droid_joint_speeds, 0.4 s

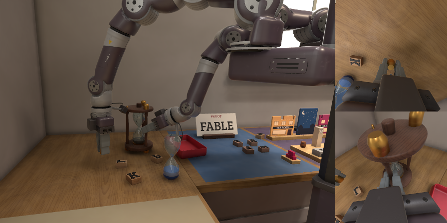R joints -56 85 18 57 40 -44 -14, 476 249 107, 79 36 -50, 42 -91 0, 12. L joints 36 71 20 64 1 25 53, 430 453 77, 0 -1 -100, 100 -1 0, 23. Torso joints 898. Base. Camera -255 704 365, 77 -60 -21, -61 -79 3

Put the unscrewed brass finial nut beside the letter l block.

[0.00, 0.01, 0.00, -0.01, 0.00, 0.00, 0.00, 1.00, 0.14, 0.45, -0.09, -0.37, 0.01, 0.01, -0.71, 1.00, 0.001, 0.000, 0.000, 0.000]
